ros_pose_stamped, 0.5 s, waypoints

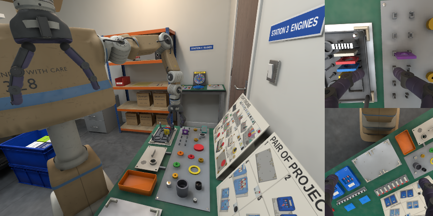R 284 10 1228, 0 0 -100, 0 100 0, 126, tips 0 -74 146, 0 74 147. L 76 573 856, 0 0 -100, 85 53 0, 46, tips 0 31 146, 0 -31 146. Base. Camera 674 -28 1287, -72 60 -34, 66 75 -7
right_pose: {position: {x: 0.2840, y: 0.0098, z: 1.2283}, orientation: {x: 0.000, y: -1.000, z: 0.001, w: 0.001}}
right_gripper: {position: 0.1261}
right_thumb: {thumb_x: 0.0000, thumb_y: -0.0744, thumb_z: 0.1461}
right_index: {index_x: 0.0000, index_y: 0.0736, index_z: 0.1467}
left_pose: {position: {x: 0.0755, y: 0.5732, z: 0.8556}, orientation: {x: 0.483, y: 0.876, z: 0.002, w: 0.001}}
left_gripper: {position: 0.0456}
left_thumb: {thumb_x: 0.0000, thumb_y: 0.0314, thumb_z: 0.1459}
left_index: {index_x: 0.0000, index_y: -0.0308, index_z: 0.1464}
base: {forward: 0.0000, left: 0.0000, turn_left: 0.000}

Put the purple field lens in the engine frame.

right_pose: {position: {x: 0.2843, y: 0.0102, z: 1.2282}, orientation: {x: 0.000, y: -1.000, z: 0.001, w: 0.000}}
left_pose: {position: {x: 0.1128, y: 0.6142, z: 0.8439}, orientation: {x: 0.479, y: 0.878, z: 0.001, w: 0.001}}
left_gripper: {position: 0.0461}
left_index: {index_x: 0.0000, index_y: -0.0310, index_z: 0.1463}
base: {forward: -0.0001, left: 0.0000, turn_left: 0.000}
